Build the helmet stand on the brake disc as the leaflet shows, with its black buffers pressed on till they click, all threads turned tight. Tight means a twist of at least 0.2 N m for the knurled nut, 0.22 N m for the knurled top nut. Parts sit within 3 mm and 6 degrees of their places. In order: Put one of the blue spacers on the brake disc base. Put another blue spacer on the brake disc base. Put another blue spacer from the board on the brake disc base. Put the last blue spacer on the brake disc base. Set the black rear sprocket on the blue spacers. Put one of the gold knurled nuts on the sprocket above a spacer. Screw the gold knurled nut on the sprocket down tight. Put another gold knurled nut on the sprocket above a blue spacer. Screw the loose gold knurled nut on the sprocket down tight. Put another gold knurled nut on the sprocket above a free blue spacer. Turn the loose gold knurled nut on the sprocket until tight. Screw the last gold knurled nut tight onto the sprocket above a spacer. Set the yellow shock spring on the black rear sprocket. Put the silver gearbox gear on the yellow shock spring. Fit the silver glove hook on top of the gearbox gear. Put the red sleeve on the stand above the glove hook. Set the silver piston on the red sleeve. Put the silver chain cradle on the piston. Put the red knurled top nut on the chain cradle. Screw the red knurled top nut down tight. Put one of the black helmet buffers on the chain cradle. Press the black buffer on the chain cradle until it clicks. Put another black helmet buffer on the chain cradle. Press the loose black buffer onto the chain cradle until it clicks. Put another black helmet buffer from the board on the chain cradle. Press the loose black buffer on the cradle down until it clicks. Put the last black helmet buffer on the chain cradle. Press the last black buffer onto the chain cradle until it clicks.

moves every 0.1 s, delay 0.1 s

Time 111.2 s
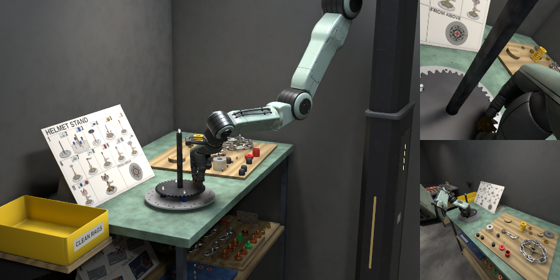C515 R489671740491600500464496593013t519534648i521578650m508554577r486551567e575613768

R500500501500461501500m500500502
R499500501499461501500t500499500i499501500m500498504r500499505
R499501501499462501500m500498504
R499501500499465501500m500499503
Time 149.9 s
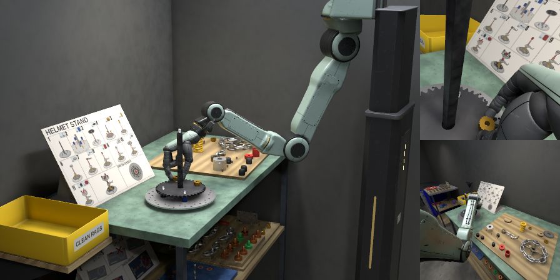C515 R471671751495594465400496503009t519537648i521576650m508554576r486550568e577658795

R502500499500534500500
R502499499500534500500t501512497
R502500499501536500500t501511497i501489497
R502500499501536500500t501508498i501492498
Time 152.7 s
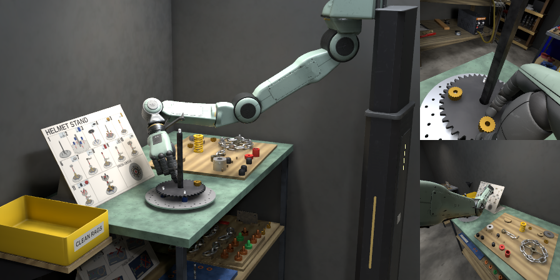C515 R470671750534594495496496400012t520534649i521578650m508552589r487548579e533620794

R500499501500510500500t502519494i503483494m500500496r500500496
R500500501500519500500t502525492i503478493
R501499501500521500500i503478493m500500496r500500496
R501499502500523500500m500500496r500500497
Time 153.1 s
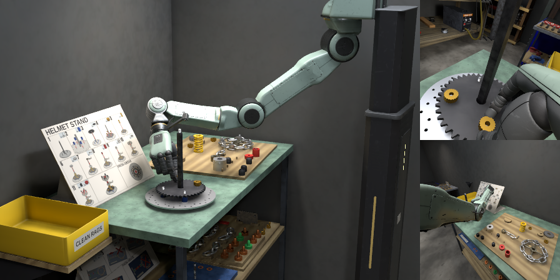C515 R470671750533594490479496402008t519537648i521575649m508553586r487548575e536626796

R501500502500526500500i503480493m500500496r500500497
R501500502500528500500t505521493i503481493m500500496r500501497
R501500502500531500500t505519494i503483494m500500496r500501497
R501500503500534500500t504518495i502485495m500500496r500501497
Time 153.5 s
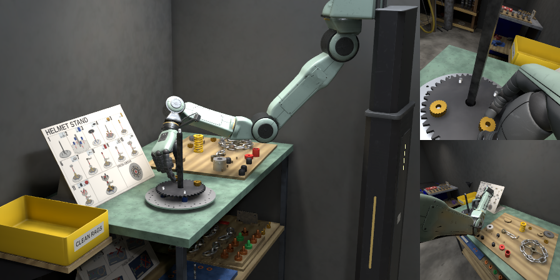C515 R470671751526594478443497418008t518537648i521575649m508553581r487549571e549640798

R502500502500536500500t503517495m500500497r500501497
R503500502500537500500m500501497r500501498
R503500501500537500500i502486495r500502498
R503500501500537500500t503516495
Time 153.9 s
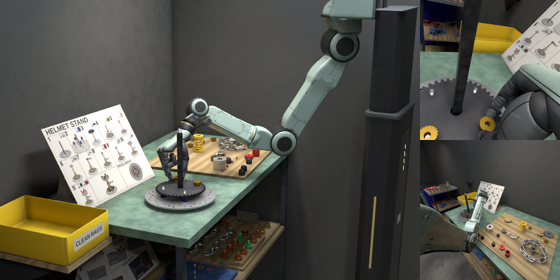C515 R470671751511594467408497461008t519537648i521575649m508553576r487550568e566653798

R503499501500536500500
R503499500500535500500t504519495i503483495
R503499500501534500500t503521493i503480493
R503499500501534500500t503522493
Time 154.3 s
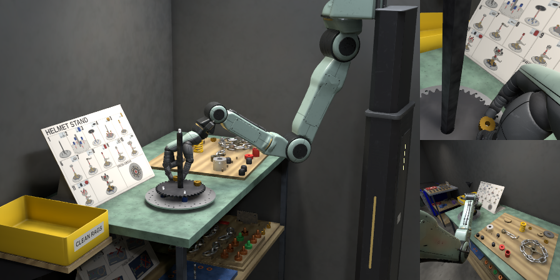C515 R471671751492594466401497514008t519537648i521576649m508554576r487552567e579658794

R502500500501534500500t503521493
R502499500501536500500t503520494i503480494
R502499499500537500500
R502499500500526500500t503519494i503482494
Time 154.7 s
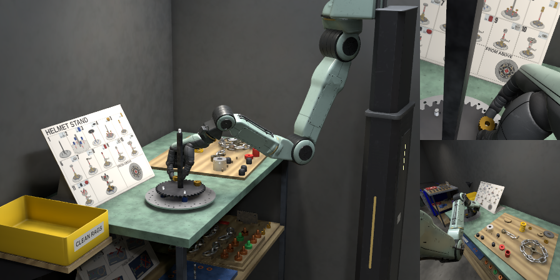C515 R471671751476594475422497562008t519537648i521575649m508554576r487552567e581658786

R501499500501511500500t503518495i503484495
Rt503515496i502486496
Rt503514496i502488496
Rt502512497i501490497
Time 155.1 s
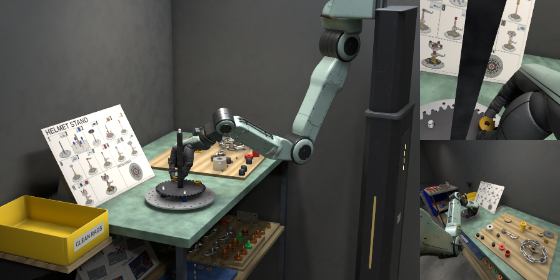C515 R471671751472594480433496575009t519537648i521575650m508554576r487552567e578656782

R500499501500501500500t501506499i501495499
R500499501500503500500t499500500i501500500
R500500501500492500500i500501500
R499500502500475500500t500500499
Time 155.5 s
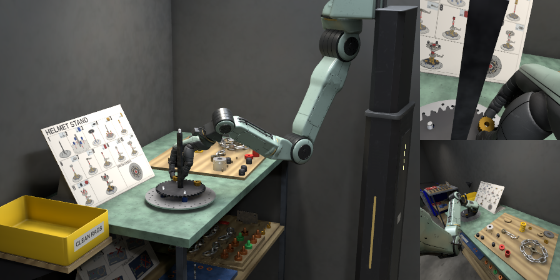C515 R471671751472594480434496575011t519535649i522577650m508554576r487552567e578656781

R498500503500466500500t500499500i499501500
R498500503499464500500t500499500i500501500
R498500501499465500500
R497500500500465500500
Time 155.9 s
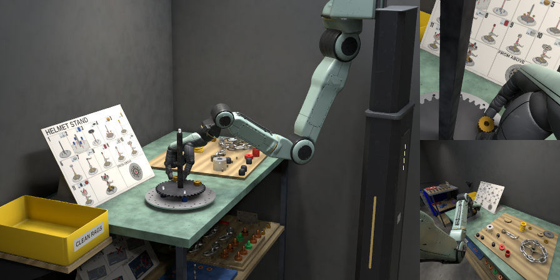C515 R471671751485594469406496535013t519534649i521578650m508554576r487552567e581658789

R497499500500465500500
R497500501499465500500i500499500
R497500501499464500500
R497499500499463500500t500499500m500500501r500499501
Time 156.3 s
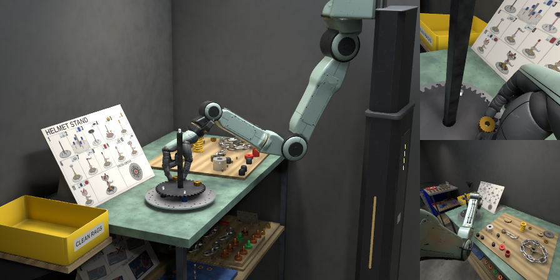C515 R470671751503594467402497483013t520534649i521578650m508554576r487552567e575657795

R497500499499462500500
R498500498499462500500
R498500498499463500500
R498499498499465500500
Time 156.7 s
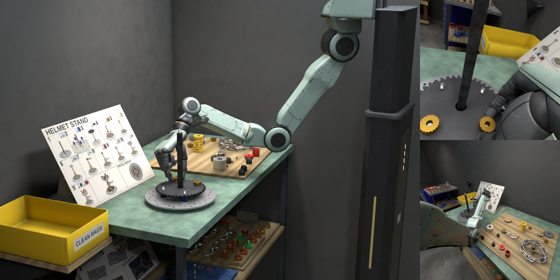C515 R470671751520594473426496433014t520533649i521578650m508554576r487551568e561649798

R498499498500468499500
R499500498500470499500
R500499498500473500500i500501500m500499502r500500502
R500499499499477500500m500499504r500499504
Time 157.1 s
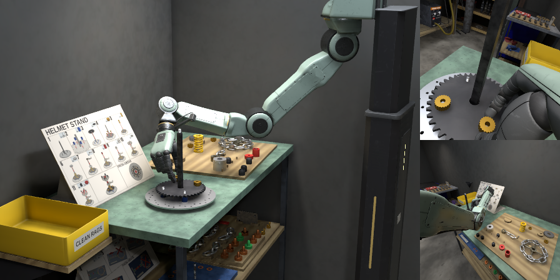C515 R470671750531594485466497406014t520533649i521578650m508554577r487551568e544635797

R499500499500478500500i499501500m500499506r500499505
R499500498500480500500t500503500i500498500m500500511r500498510
R500499498500487500500t500504499i500497499
R501499500500496500500t500512497i501489497m500500503r500499503
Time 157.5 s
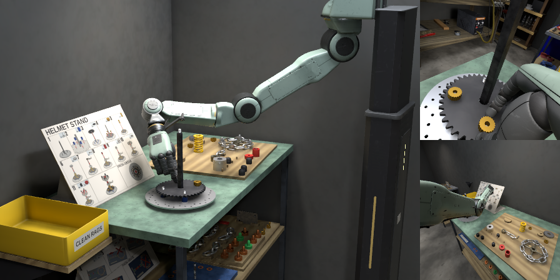C515 R470671750534594495496496400012t520534649i521578650m508552586r487549577e533620794

R500500501500508501500t502520494i503482494m500500496r500500496
R500500501500518500500t503525492i504478492m500500496r500500496
R501499502500521500500m500500496r500500496
R500499502500523500500m500500496r500500497
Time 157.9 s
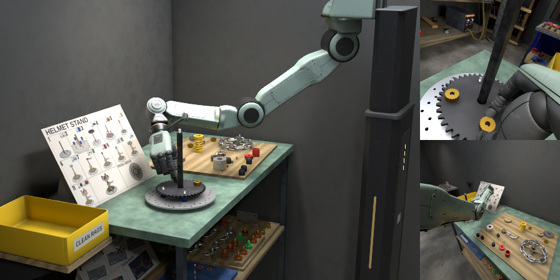C515 R470671750533594490481496402008t519536648i522575649m508552584r487548575e536625795

R500499502500526500500r500500497
R501499502500528500500m500500496r500501497
R502499502500530500500m500500496r500501497
R502500502500533500500
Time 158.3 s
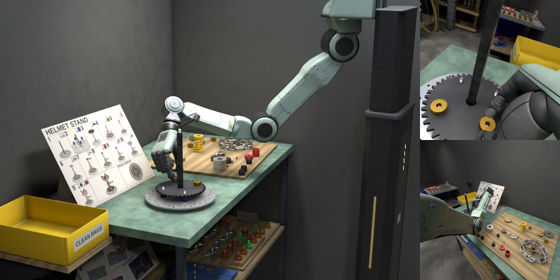C515 R470671751527594478444497417008t519537648i522575649m508552580r487549571e549640798

R502499502500536500500m500501497r500501497
R502499502500537500500
R503499502500537501500
R503499501500537501500t504523493m500501499r500502499
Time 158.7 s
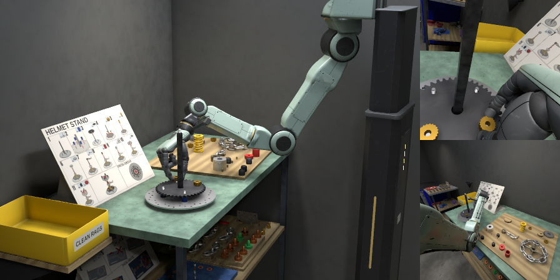C515 R470671751512594468409497458008t519537648i522575649m508553576r487550568e566652798

R503500501500536500500
R503499501500535500500
R503499500500534500500t504522493i502480493
R503499500500534500500
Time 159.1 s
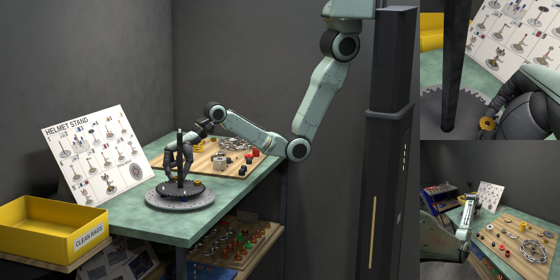C515 R471671751493594466401497511009t520537648i522575649m508554575r487552567e578658794

R503499500501534500500t503520494i502481494
R503499499501536500500i502482494
R502499499500537500500t502519494
R502499499500530500500t501510497i501490497
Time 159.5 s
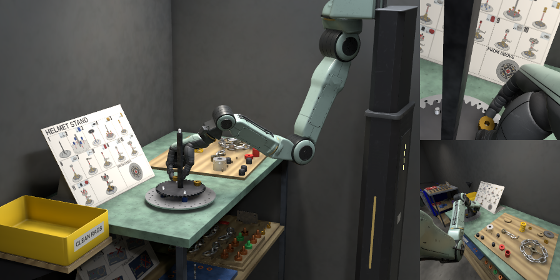C515 R471671751477594474420497560009t521537648i521575649m508554575r487552567e581658787

R501499500501517500500t500501500i501500500
R500499501501498499500t500499500i501500500
R499499502500478499500i500501500
R498500503500467500500t500500499
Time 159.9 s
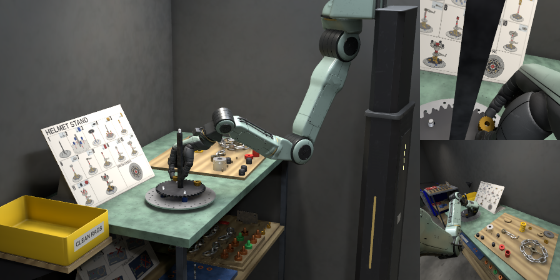C515 R471671751474594478429496570012t521535649i521577650m509554575r487552567e579656782

R498500503500464500500i500501500
R498500501499464500500
R497500501499465500500
R497500501499465501500
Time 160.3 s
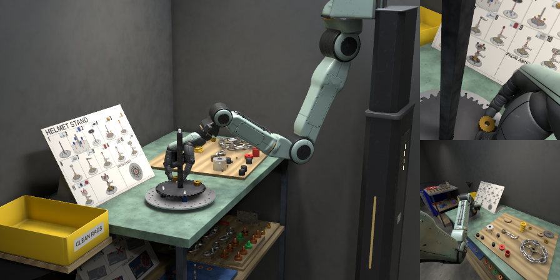C515 R471671751489594468403497525013t521535648i521578650m509554575r487552567e580658790

R497499501499464501500i500499500
R497500501499464500500t500500501
R497500500499463500500i500498500
R497500499499463500500
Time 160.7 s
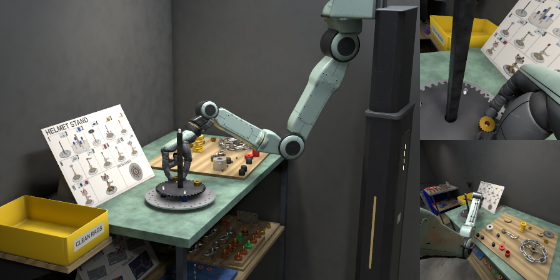C515 R470671751507594467404497472013t521534648i521578650m508554575r487552567e573656796

R497499499499463500500
R498499499499463500500
R498500498500464500500t499500499i500499499
R498500498500467500500
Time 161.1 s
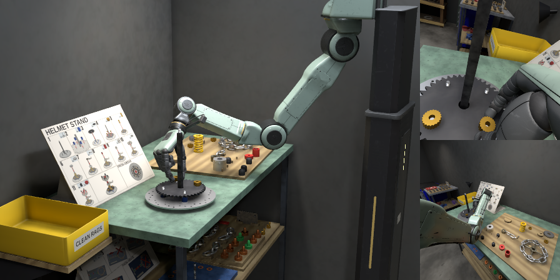C515 R470671751523594475434496425013t522534649i521577650m509554575r487552567e557647798

R499499498499469500500
R499499499499473500500t499501500
R499499499500476500500
R500499499500478500500
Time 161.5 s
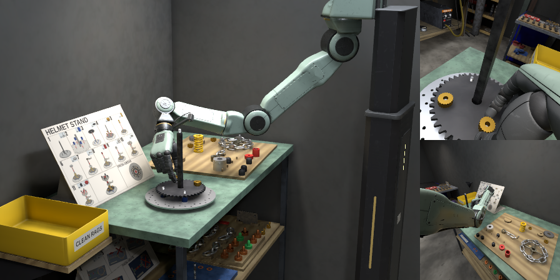C515 R470671750532594487472496404013t521534648i521577649m509554575r487552567e542633797

R500499498500480500500t498500500i499504501m499498514r500496513
R500500498500486500500i499503501
R500499499500494500500t500509498i501494499m500499510r500498508
R500500501500506500500t501518495i502482495m500501499r500501498
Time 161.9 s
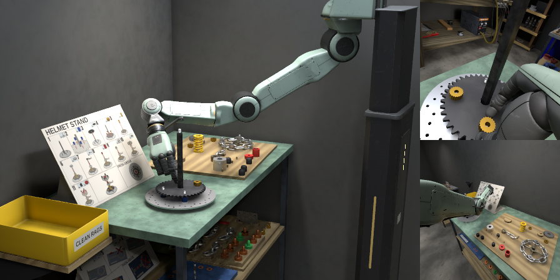C515 R470671750534594495498496400013t520534648i520580650m508552588r487548579e532619794

R500500502500516500500t502525492i504477492m500500496r500500496
R500500502500520500500m500500496r500500496
R500500501500522500500t502522493i503481493m500500496r500500497
R500500501500525500500t503521493m500500496r500500497
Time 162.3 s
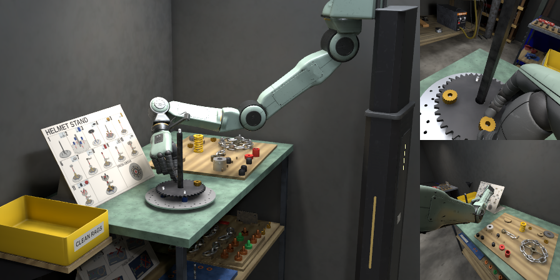C515 R470671750532594488475496403007t519537648i522575649m508552584r487549574e538628796

R501500502500528500500t504523493i502480493m500500496r500501497
R501500502500530500500m500500496r500501497
R501500502500533500500m500500496r500501497
R502500502500536501500
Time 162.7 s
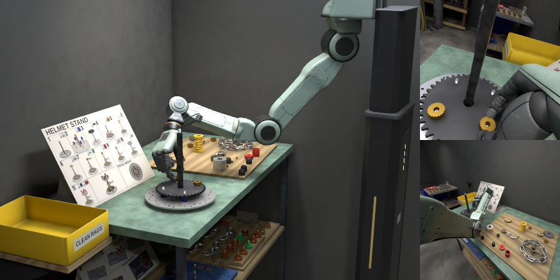C515 R470671751525594476436497423008t519537648i521575649m508553579r487550571e552642798

R502500502500537501500m500501498r500501498
R502500502500537500500
R502500501500536500500
R503500501500536500500m500501499r500501499
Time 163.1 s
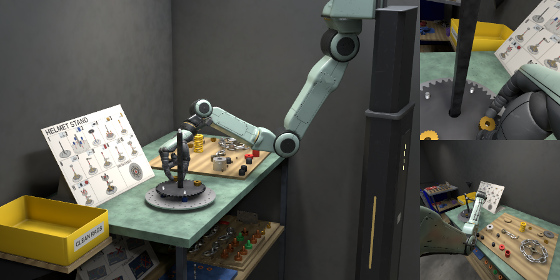C515 R471671751508594467405497469008t520537648i521575649m508553576r487551568e569654797

R503500501500535500500
R503500500500535500500
R502500500500535500500
R502500500501534500500t503521493i503481493
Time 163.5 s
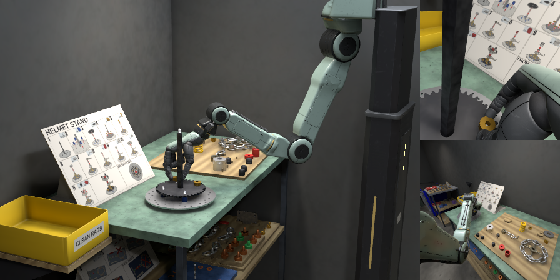C515 R471671751489594467402496522008t520538648i521576649m508554575r487552567e580659793

R503500500501535500500
R502500500501537500500
R502499500501532500500
R501499500500517500500t503523492i503480493
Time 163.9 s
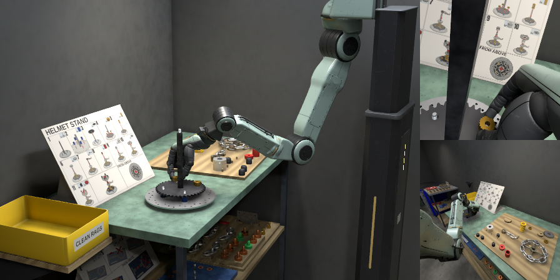C515 R471671751474594477427496568008t520537648i521576649m508554575r487552567e580657785

hold
hold
hold
R500499501501502500500t502514496i502487496
